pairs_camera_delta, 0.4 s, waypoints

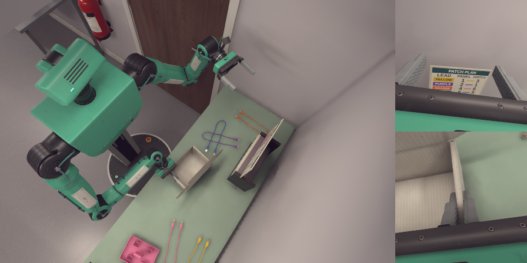R -130 275 1304, 49 71 51, -68 67 -28, 9. L 187 -216 928, 68 71 -17, -72 62 -31, 110. Base. Camera 1396, 4 -36 -93

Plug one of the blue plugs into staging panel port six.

R: position x=-69 y=+87 z=-37 rotation rx=+0.0 ry=+0.1 rz=+0.4 grip=-3 | L: position x=+0 y=+0 z=+0 rotation rx=+0.0 ry=+0.1 rz=+0.0
